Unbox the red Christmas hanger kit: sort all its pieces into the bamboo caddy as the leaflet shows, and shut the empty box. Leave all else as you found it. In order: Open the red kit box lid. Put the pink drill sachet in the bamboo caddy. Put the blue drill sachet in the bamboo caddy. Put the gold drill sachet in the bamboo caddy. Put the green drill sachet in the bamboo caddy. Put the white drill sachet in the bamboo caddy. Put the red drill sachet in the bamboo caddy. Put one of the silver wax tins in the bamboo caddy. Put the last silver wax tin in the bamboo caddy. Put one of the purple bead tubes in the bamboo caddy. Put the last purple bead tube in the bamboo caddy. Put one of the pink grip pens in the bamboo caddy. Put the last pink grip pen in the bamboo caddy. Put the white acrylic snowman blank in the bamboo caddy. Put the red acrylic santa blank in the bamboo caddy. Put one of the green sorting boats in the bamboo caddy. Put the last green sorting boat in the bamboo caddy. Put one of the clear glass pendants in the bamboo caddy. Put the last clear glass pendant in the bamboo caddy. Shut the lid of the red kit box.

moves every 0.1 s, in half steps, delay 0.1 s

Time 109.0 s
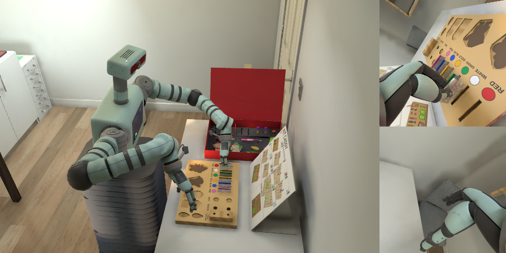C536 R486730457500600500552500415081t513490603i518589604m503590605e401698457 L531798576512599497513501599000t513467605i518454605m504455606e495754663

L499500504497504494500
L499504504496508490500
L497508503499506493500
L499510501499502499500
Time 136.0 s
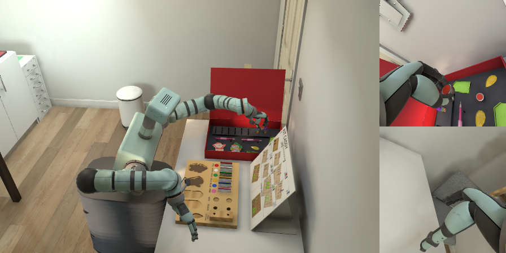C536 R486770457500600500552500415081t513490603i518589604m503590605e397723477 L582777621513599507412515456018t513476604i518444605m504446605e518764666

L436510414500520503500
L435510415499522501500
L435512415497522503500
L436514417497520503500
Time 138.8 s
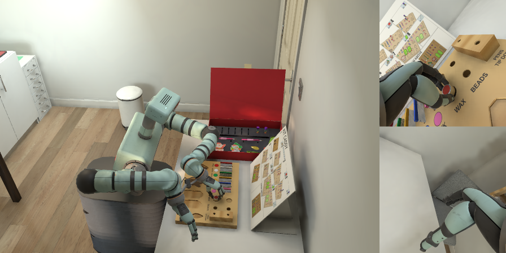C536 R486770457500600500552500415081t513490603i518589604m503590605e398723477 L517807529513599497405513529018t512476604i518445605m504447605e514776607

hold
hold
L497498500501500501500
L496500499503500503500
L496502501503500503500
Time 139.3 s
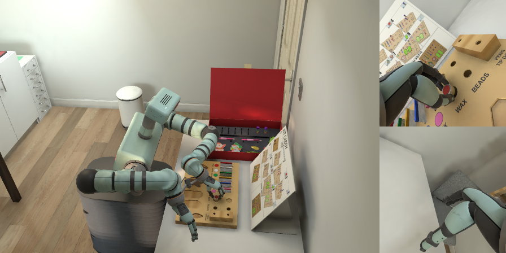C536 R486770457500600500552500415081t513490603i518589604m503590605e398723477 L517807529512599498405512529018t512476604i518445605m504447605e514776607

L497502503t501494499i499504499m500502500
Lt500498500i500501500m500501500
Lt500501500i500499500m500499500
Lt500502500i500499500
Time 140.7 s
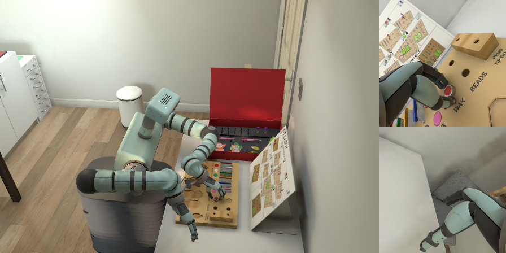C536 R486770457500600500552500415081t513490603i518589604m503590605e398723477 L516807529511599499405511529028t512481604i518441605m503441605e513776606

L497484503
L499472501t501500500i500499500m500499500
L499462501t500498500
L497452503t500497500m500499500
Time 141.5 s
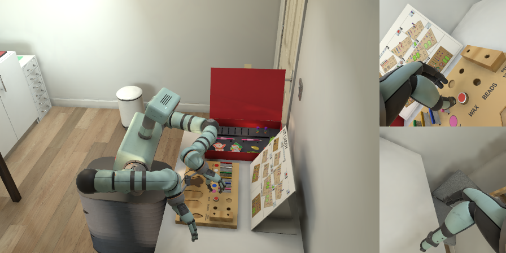C536 R486770457500600500552500415081t513490603i518589604m503590605e398723477 L516794528511599499405511529030t512482604i518440605m503440606e513763606

hold
hold
R497494503 L499494501
R494484503e501490499 L497484503e496470504
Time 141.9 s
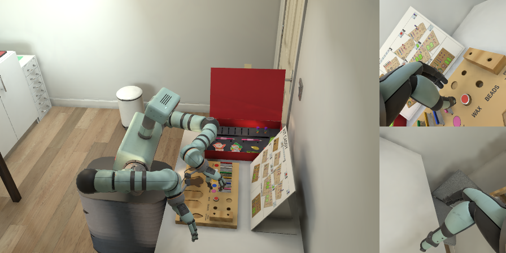C536 R486770457500600500552500415081t513490603i518589604m503590605e398723477 L516792528511599499405511529030t512482604i518440605m503440606e513761606

R494468503500500497500e499466501 L494468503500500497500e487434510
R493454504e500440506 L493452504e479418510
R491446503e504430507 L493444504e476416509
R494446503e507434504 L497446503e477428508
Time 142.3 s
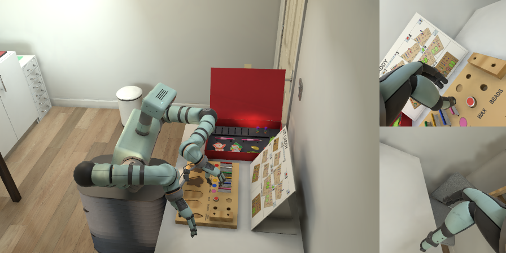C536 R485762457501600500552500415081t513490603i518589604m503590605e396716479 L516784529512599499405512529030t512482604i518440605m503440606e510748608

R500456503e509442497 L500456503e480444508
R501462501e507446493 L503462503e481452507
R501460501e507448493 L501462501e482452504
R500458503e506448494 L499460501e482452504
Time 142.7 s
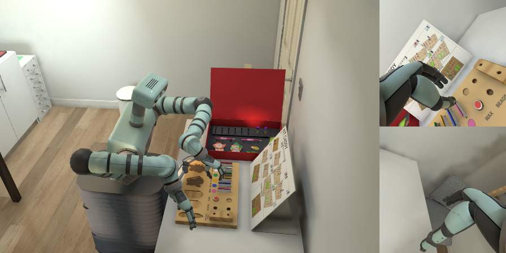C536 R485752457501600500552500415081t513490603i518589604m503590605e397702480 L516774529512599499405512529030t512482604i518440605m503440606e505733609

R499460501e509450494 L497460503e483456503
R499462501e509452494 L499464504e484460504
R501466501e510452493 L500468503e486462503
R503476503e514454492 L501474501499500501500e484468501
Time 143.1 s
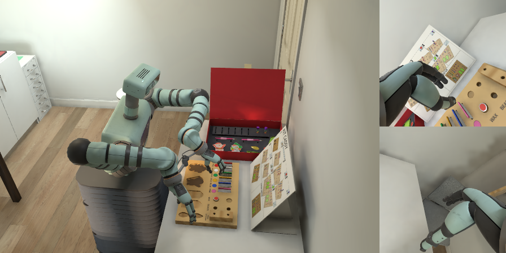C536 R485744457501600500552500415081t513490603i518589604m503590605e397690479 L516766529512599499405512529030t512482604i518440605m503440606e501722610

R501488501499500501500e513468496 L501488501e492482500
Re510488499
R501498501 L500500503
hold
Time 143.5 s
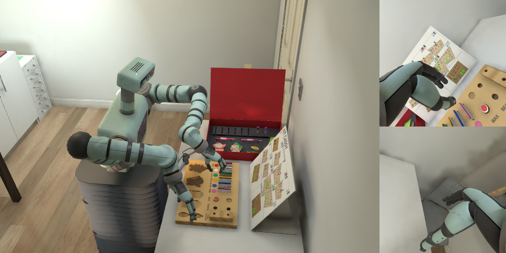C536 R486742457500600500552500415081t513490603i518589604m503590605e400683478 L516765529511599499405511529030t512482604i518440605m503440606e499717611

L497494503500500500500
Lt500501500i500498500m500498500
L500488514
L508482531500498500500
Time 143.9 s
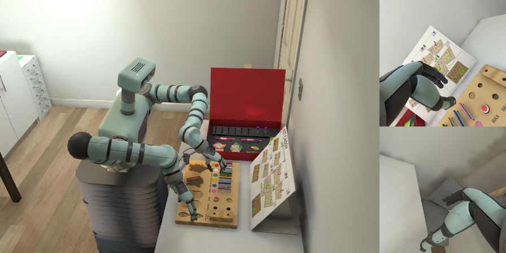C536 R486742457500600500552500415081t513490603i518589604m503590605e399683479 L516764529511599499405511529031t512482604i518439605m503439606e499717611

L519490557500494503500t500501500
R499496504 L527504582500492503500
L534512595500492503500
L537516598501494504500
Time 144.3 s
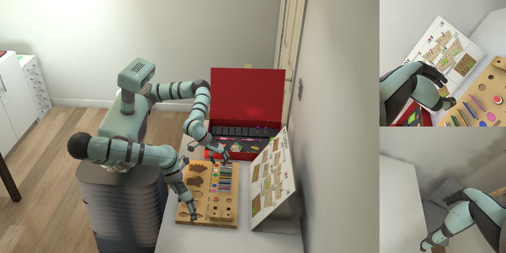C536 R486742457500600500552500415081t513490603i518589604m503590605e399683479 L521764543510600499404510525033t512483604i518438605m503438606e503716621

L539520595501492504500
L544520591501492504500
L549520589500492503500
L554522587501492501500
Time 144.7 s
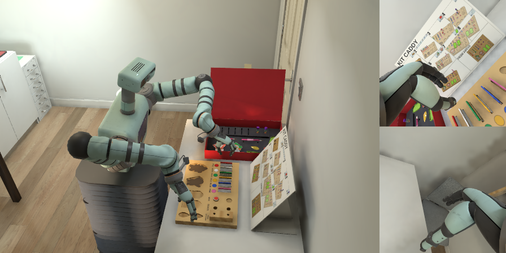C536 R486742457500600500552500415081t513490603i518589604m503590605e399683479 L530769561507600499402507520033t512483604i518438605m503438606e507719641

L559522584503494503500
L562522582500494503500
L565522579500492503500
L568522573501492501500
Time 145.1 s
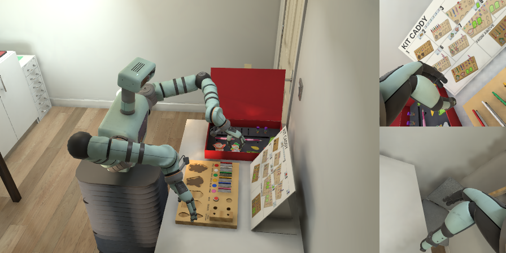C536 R486742457500600500552500415081t513490603i518589604m503590605e399683479 L543775579505600500401505515033t512483604i518438605m503438606e507725658

L571522570501494501500
L572524569499494501500
L574524568499494501500
L577524568500494500500
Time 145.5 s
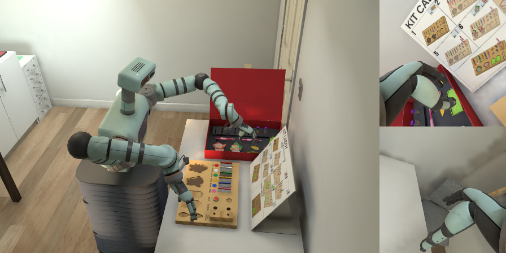C536 R486742457500600500552500415081t513490603i518589604m503590605e399683479 L562781597502600500400502510033t512483604i518438605m503438606e505731667

L577524565500494500500
L577526562500494500500
L575526558499496501500
L573526558499496501500
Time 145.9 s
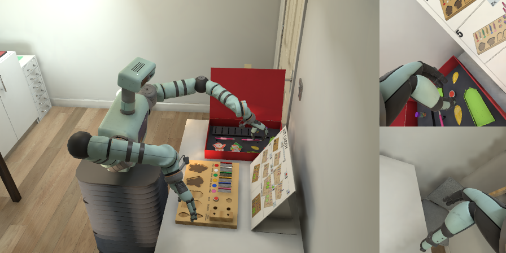C536 R486742457500600500552500415081t513490603i518589604m503590605e399683479 L577787610501600500400501506033t512483604i518438605m503438606e505736668

L554530542500496500500
L531536523
L513524510
hold
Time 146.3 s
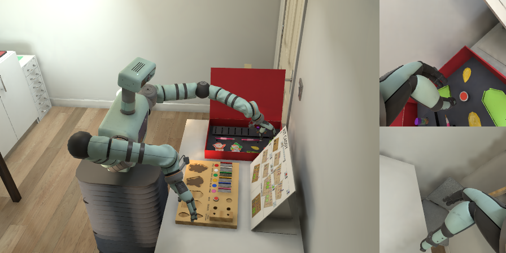C536 R486742457500600500552500415081t513490603i518589604m503590605e399683479 L590796619499600500400499503033t512483604i518438605m503438606e506742663

L497496500
L497496500
hold
hold
hold
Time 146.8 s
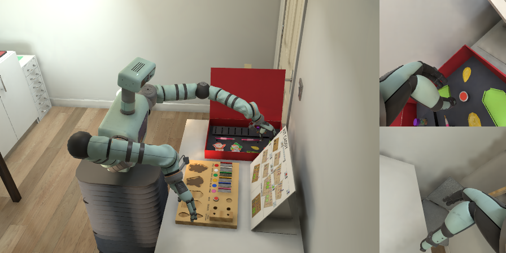C536 R486742457500600500552500415081t513490603i518589604m503590605e399683479 L590796619500600500400500503033t512483604i518438605m503438606e506743663

L496496499
hold
hold
L497518500500498500500
L497540497
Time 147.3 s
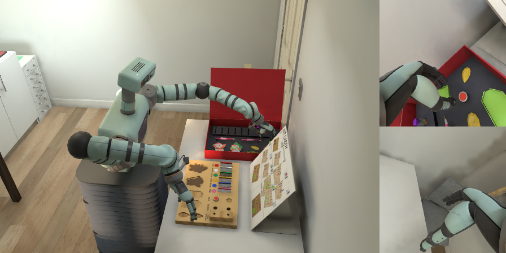C536 R486742457500600500552500415081t513490603i518589604m503590605e399683479 L590796619500600500400500503033t512483604i518438605m503438606e506743663

L497548497
L499550501
L497546503
L496538501
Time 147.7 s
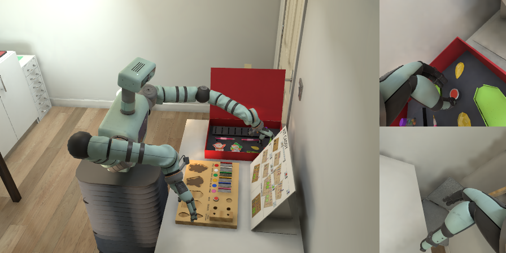C536 R486742457500600500552500415081t513490603i518589604m503590605e399683479 L590807619499600500400499502033t512483604i518438605m503438606e506748660

L496520501
hold
hold
L499496501t500498500i500502500m500503500
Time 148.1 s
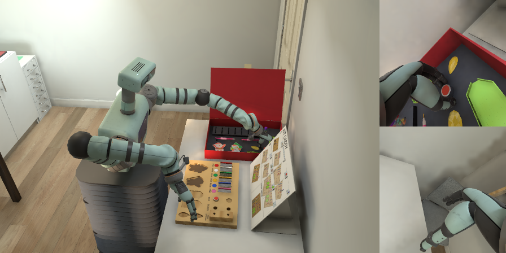C536 R486742457500600500552500415081t513490603i518589604m503590605e399683479 L590812619500600500400500502033t512483604i518438605m503438606e505752659

Lt500495500i500505500m500506500
hold
Lt500496500i500505500m500506499
Lt500496500i500505500m500506499
Li500505500m500505500
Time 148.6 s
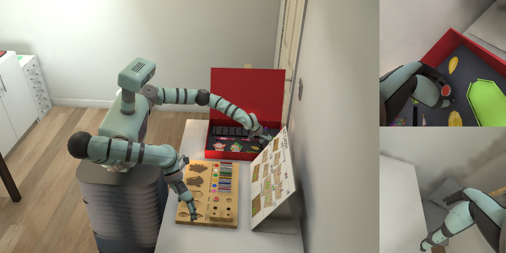C536 R486742457500600500552500415081t513490603i518589604m503590605e399683479 L590812619500600500400500502024t512479604i518442605m503443606e505752659

Lt500501500i500505500m500499500
Lt500498500i500501500m500500499
Lt501493499i499502499m500502499
Lt501491498
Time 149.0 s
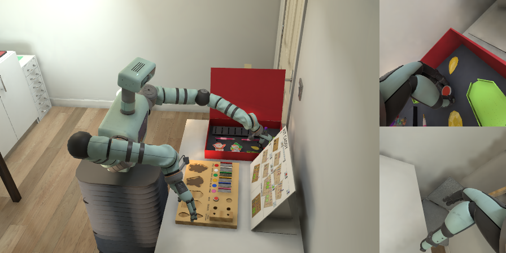C536 R486742457500600500552500415081t513490603i518589604m503590605e399683479 L590812619500600500400500502020t512479605i518447606m503446605e505752659

Lt501494499
Li500504499
Lt500495499
hold
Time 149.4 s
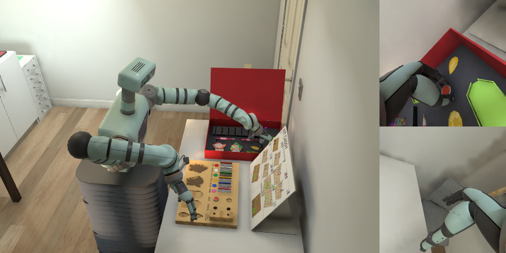C536 R486742457500600500552500415081t513490603i518589604m503590605e399683479 L590812619500600500400500502018t513477605i518446605m503446605e505752659

hold
L497472500
L494444500e504468510
L485422495e502456520
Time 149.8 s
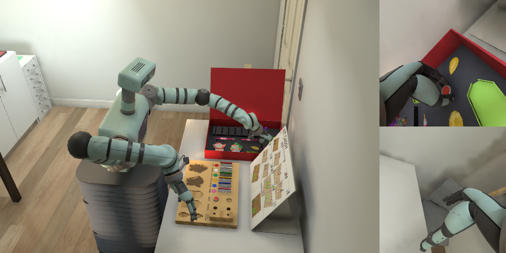C536 R486742457500600500552500415081t513490603i518589604m503590605e399683479 L590810618500600500400500502018t513477605i518446605m503446605e506751660

L471412487500502500500e498454527
L444430471500506500500t500493498m500503499e494460531
L422454456500510500500i500505499
L409474449500510500500t500492498
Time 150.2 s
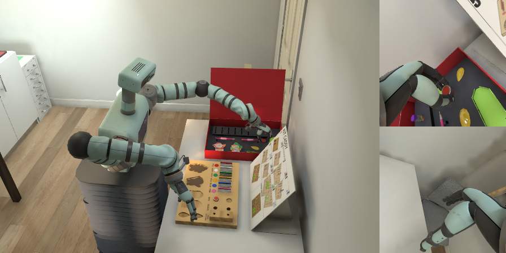C536 R486742457500600500552500415081t513490603i518589604m503590605e399683479 L583794615500600500400500505018t513477604i518446605m503446605e505741667

L405484445499510501500i500505498
L406488440500512503500t500491498i499506498m501505499
L409492440500512503500
L409494438499512501500
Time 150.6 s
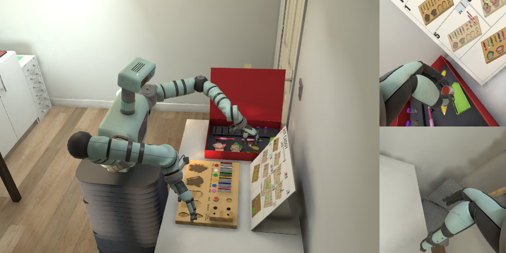C536 R486742457500600500552500415081t513490603i518589604m503590605e399683479 L563790603501600500401501513018t512477604i518447605m503447605e503737671

L411494433500512500500
L416494428501512501500
L421496424500514503500e516494448
L428500417499514501500e517496439
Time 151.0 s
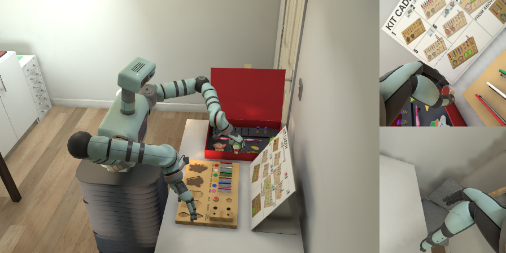C536 R486742457500600500552500415081t513490603i518589604m503590605e399683479 L544789588501600500402501521018t512477604i518447605m504447606e505736666

L436502411499514501500
L449502407500516500500
L462504403500518500500
L478506399499516501500
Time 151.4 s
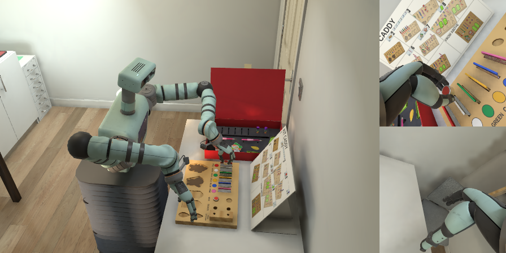C536 R486742457500600500552500415081t513490603i518589604m503590605e399683479 L531790571500600500405500531018t512477604i518447605m504447606e509736650

L490510395499516501500
L502514395499516499500
L512520400499516499500
L517528406497516500500
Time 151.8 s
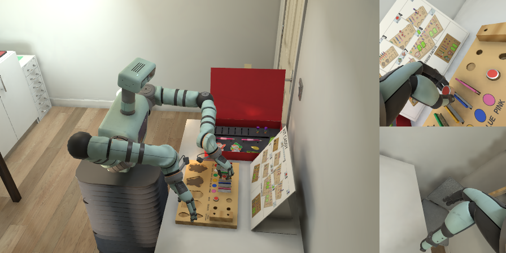C536 R486742457500600500552500415081t513490603i518589604m503590605e399683479 L527793547500600501410499543018t512477604i518447605m504447606e507740629

L518538418497512500500
L514544451497508497500
L506544480
L503526497
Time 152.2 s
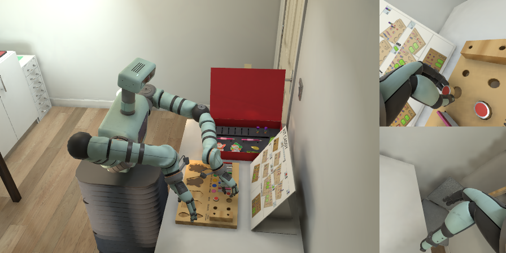C536 R486742457500600500552500415081t513490603i518589604m503590605e399683479 L531802527499600501415499552018t512477604i518447605m504447606e502747613

hold
hold
L500498503
Lt501490498i500505499m500505498
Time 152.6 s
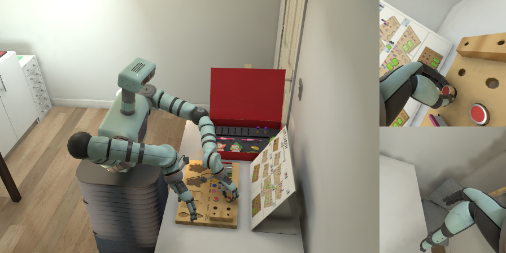C536 R486742457500600500552500415081t513490603i518589604m503590605e399683479 L531806526500600500415500552018t512477604i518447605m504447606e501750612

L499500501504500496500
L499502501510500490500
L499500501509500492500
L496500501504500496500
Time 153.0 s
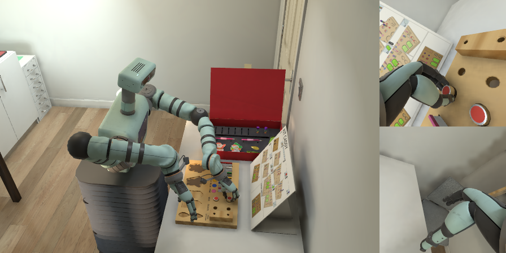C536 R486742457500600500552500415081t513490603i518589604m503590605e399683479 L532807526504600504415501552017t512477605i518447605m503447605e500750610

L497500503503500497500
hold
hold
hold
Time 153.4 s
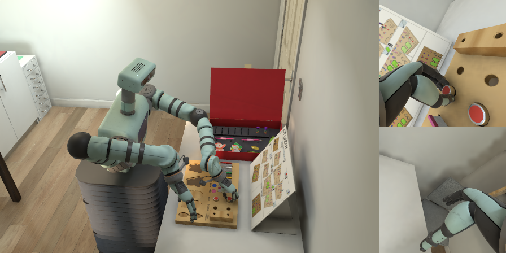C536 R486742457500600500552500415081t513490603i518589604m503590605e399683479 L532807526506600507415501552017t513477605i518447605m503447605e499750609

hold
hold
L499496504
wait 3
L497496503499500501500
L496496501497500503500
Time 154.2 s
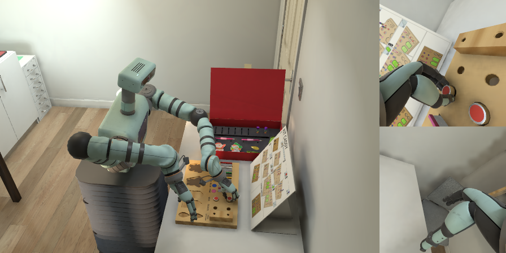C536 R486742457500600500552500415081t513490603i518589604m503590605e399683479 L532807526506600507415501552017t513477605i518447605m503447605e499750609

L496498501
L497502503t501493498i500503499m500504498
Lt500498500i500501500m500501500
Lt500501500i500499500m500499500
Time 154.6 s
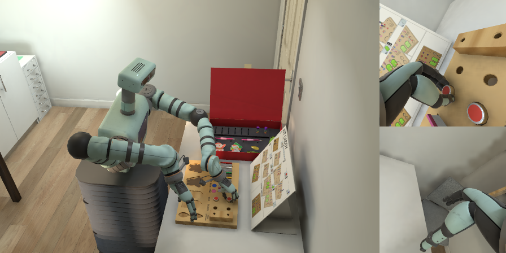C536 R486742457500600500552500415081t513490603i518589604m503590605e399683479 L531808526504600505415501552018t513477605i518447605m503447605e499750609

Lt500501500i500499500m500498500
Lt500502500i500498500m500498500
Lt500502500i500497500m500498500
Lt500504500i500496500m500497500
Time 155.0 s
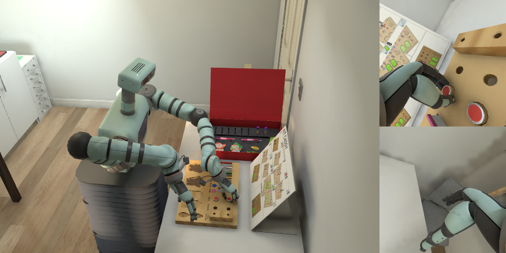C536 R486742457500600500552500415081t513490603i518589604m503590605e399683479 L531808526504600506415501552022t513479605i518445606m503445606e499750609

Lt500504500m500497500
Lt500504500
hold
Lt500501500
Lt500499500
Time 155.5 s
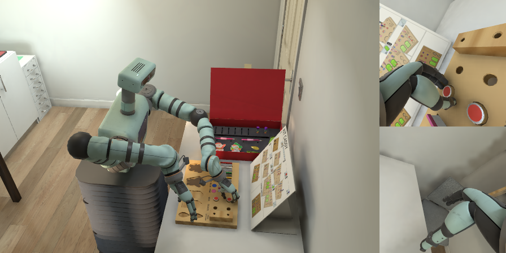C536 R486742457500600500552500415081t513490603i518589604m503590605e399683479 L531808526505600506415501552029t512483605i518441605m503442606e499750609

L499496501t500499500
L499490501
L500482503t500499500m500499500e501486499
L499464504t500498500
L500446508500498500500t500500499i500498500m500498500
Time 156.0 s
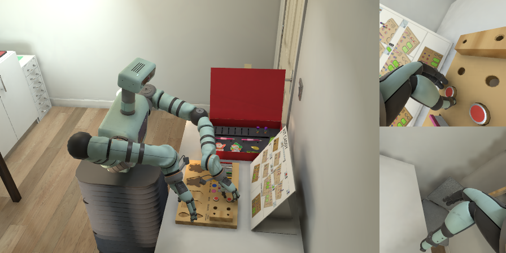C536 R486742457500600500552500415081t513490603i518589604m503590605e399683479 L532805526505600506415501552028t513482605i518441605m503441606e500749609

L509436530500494500500t500501500
L520432556499488501500t500501500
L528452578499482501500
L535472594499480501500
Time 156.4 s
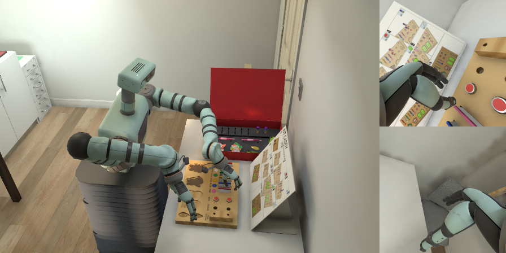C536 R486742457500600500552500415081t513490603i518589604m503590605e399683479 L535792534504600505412501547030t512482604i518439606m503440606e504742616

L538484600499478501500e520482575
L539488601500476500500
L539490601501476501500
L537492601500476503500
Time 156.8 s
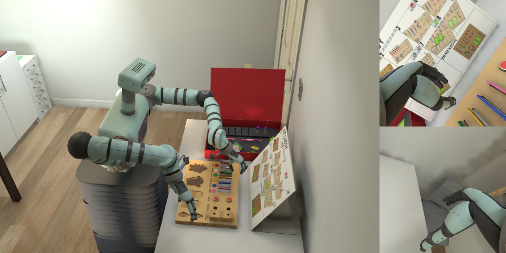C536 R486742457500600500552500415081t513490603i518589604m503590605e399683479 L543789553503600504406502533031t512482604i518439606m503440606e508738633

L538492602499476501500
L539492601500478500500
L538494600500478500500
L538494600499478501500
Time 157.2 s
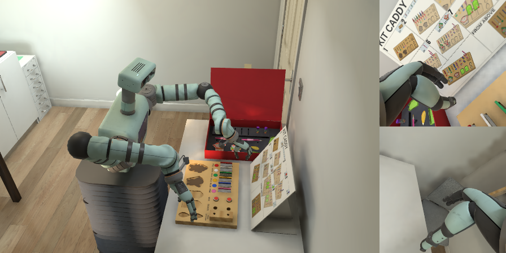C536 R486742457500600500552500415081t513490603i518589604m503590605e399683479 L553788578501600504401501514031t512482604i518439606m503440606e509736650

L538494600499476501500
L538496600500476500500
L538496600500478500500
L537496601500478500500e484492546
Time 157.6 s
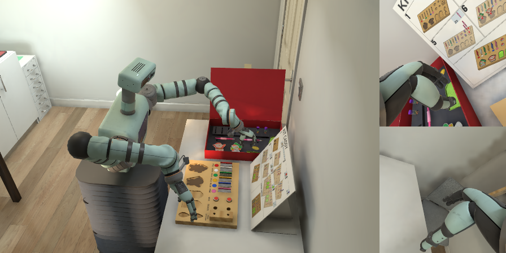C536 R486742457500600500552500415081t513490603i518589604m503590605e399683479 L561788597500600503400500498031t512482604i518439606m503440606e506735664

L538496600499478499500
L538498600499476499500
L538500600500476500500
L538500600500478500500
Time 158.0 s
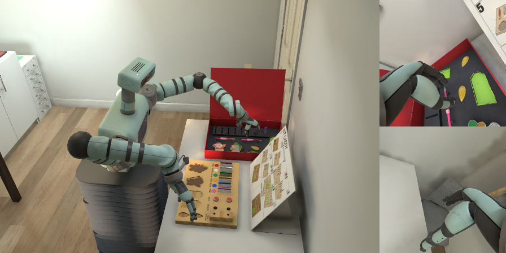C536 R486742457500600500552500415081t513490603i518589604m503590605e399683479 L571788622500600502402500478031t512482604i518439606m503440606e502734675

L537502598499478499500
L537502598499478499500
L535504597499478499500
L534508590500478500500
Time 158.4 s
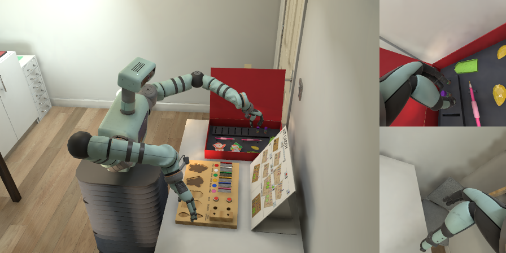C536 R486742457500600500552500415081t513490603i518589604m503590605e399683479 L580789644499600500408500462031t512482604i518439606m503440606e499735681

L523516564500484500500
L512524536501492499500
L504514516
L499502504
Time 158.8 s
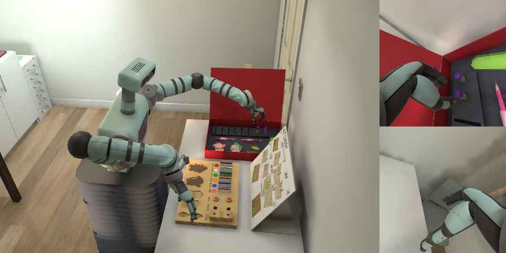C536 R486742457500600500552500415081t513490603i518589604m503590605e399683479 L584793656499600500412499453031t512482604i518439606m503440606e498738681

L497498500
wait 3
L499496499
hold
L499498499
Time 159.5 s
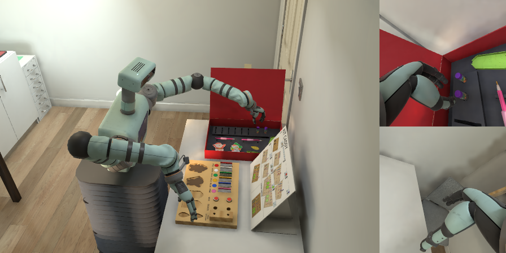C536 R486742457500600500552500415081t513490603i518589604m503590605e399683479 L585794657500600501412500453031t512482604i518439606m503440606e498739681

hold
L497496500
hold
L499504501499498499500
